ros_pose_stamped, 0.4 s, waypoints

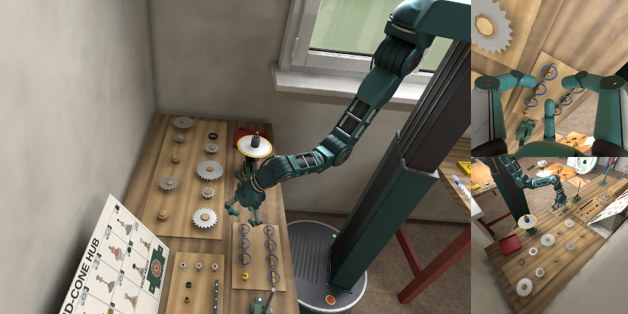R 389 331 87, 0 0 -100, -96 -27 0, 44, tips 0 -31 137, 26 15 136, -26 15 136. Base. Camera 321 980 914, 15 -74 -66, -95 -29 11
pose: {position: {x: 0.3891, y: 0.3309, z: 0.0868}, orientation: {x: -0.798, y: 0.602, z: 0.001, w: 0.001}}
gripper: {position: 0.0439}
thumb: {thumb_x: 0.0000, thumb_y: -0.0313, thumb_z: 0.1371}
index: {index_x: 0.0257, index_y: 0.0148, index_z: 0.1359}
middle: {middle_x: -0.0257, middle_y: 0.0148, middle_z: 0.1361}
base: {forward: 0.0000, left: 0.0000, turn_left: 0.000}

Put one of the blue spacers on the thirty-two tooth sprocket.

pose: {position: {x: 0.3884, y: 0.3322, z: 0.0786}, orientation: {x: -0.798, y: 0.602, z: 0.002, w: 0.002}}
gripper: {position: 0.0466}
thumb: {thumb_x: 0.0000, thumb_y: -0.0318, thumb_z: 0.1369}
index: {index_x: 0.0270, index_y: 0.0154, index_z: 0.1363}
middle: {middle_x: -0.0269, middle_y: 0.0157, middle_z: 0.1365}
